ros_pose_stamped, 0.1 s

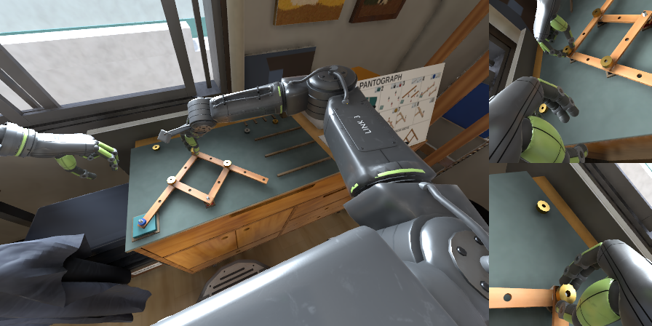R 551 -4 61, 0 1 -100, 94 35 0, 18, tips 15 30 124, 24 62 125, 7 64 125, -10 43 56, -22 42 51. L 488 244 133, 0 0 -100, -34 94 0, 36, tips 14 -22 124, 23 -73 126, 6 -72 125, -10 -40 66, -21 -39 60. Base. Head -21 51. Camera 93 -27 499, 58 -23 -78, -36 -93 0
right_pose: {position: {x: 0.5513, y: -0.0044, z: 0.0612}, orientation: {x: -0.571, y: -0.821, z: -0.001, w: 0.003}}
right_gripper: {position: 0.0178}
right_thumb: {thumb_x: 0.0146, thumb_y: 0.0300, thumb_z: 0.1243}
right_index: {index_x: 0.0238, index_y: 0.0617, index_z: 0.1255}
right_middle: {middle_x: 0.0065, middle_y: 0.0639, middle_z: 0.1249}
right_ring: {ring_x: -0.0103, ring_y: 0.0428, ring_z: 0.0559}
right_little: {little_x: -0.0219, little_y: 0.0420, little_z: 0.0510}
left_pose: {position: {x: 0.4877, y: 0.2441, z: 0.1329}, orientation: {x: -0.174, y: 0.985, z: -0.002, w: 0.001}}
left_gripper: {position: 0.0357}
left_thumb: {thumb_x: 0.0144, thumb_y: -0.0219, thumb_z: 0.1241}
left_index: {index_x: 0.0234, index_y: -0.0727, index_z: 0.1256}
left_middle: {middle_x: 0.0060, middle_y: -0.0724, middle_z: 0.1251}
left_ring: {ring_x: -0.0099, ring_y: -0.0399, ring_z: 0.0663}
left_little: {little_x: -0.0209, little_y: -0.0388, little_z: 0.0600}
base: {forward: 0.0000, left: 0.0000, turn_left: 0.000}
head: {pan: -0.372, tilt: 0.890}

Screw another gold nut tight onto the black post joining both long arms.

right_pose: {position: {x: 0.5523, y: -0.0034, z: 0.0601}, orientation: {x: -0.680, y: -0.733, z: -0.001, w: 0.003}}
right_gripper: {position: 0.0031}
right_thumb: {thumb_x: 0.0181, thumb_y: 0.0499, thumb_z: 0.1182}
right_index: {index_x: 0.0220, index_y: 0.0514, index_z: 0.1224}
right_middle: {middle_x: 0.0061, middle_y: 0.0552, middle_z: 0.1217}
right_ring: {ring_x: -0.0105, ring_y: 0.0431, ring_z: 0.0557}
right_little: {little_x: -0.0215, little_y: 0.0420, little_z: 0.0510}
left_pose: {position: {x: 0.4878, y: 0.2442, z: 0.1328}, orientation: {x: -0.174, y: 0.985, z: -0.002, w: 0.001}}
left_thumb: {thumb_x: 0.0146, thumb_y: -0.0218, thumb_z: 0.1241}
left_index: {index_x: 0.0233, index_y: -0.0727, index_z: 0.1255}
left_middle: {middle_x: 0.0060, middle_y: -0.0724, middle_z: 0.1250}
left_ring: {ring_x: -0.0099, ring_y: -0.0400, ring_z: 0.0663}
left_little: {little_x: -0.0206, little_y: -0.0388, little_z: 0.0601}
base: {forward: 0.0000, left: 0.0001, turn_left: 0.000}
head: {pan: -0.370, tilt: 0.891}
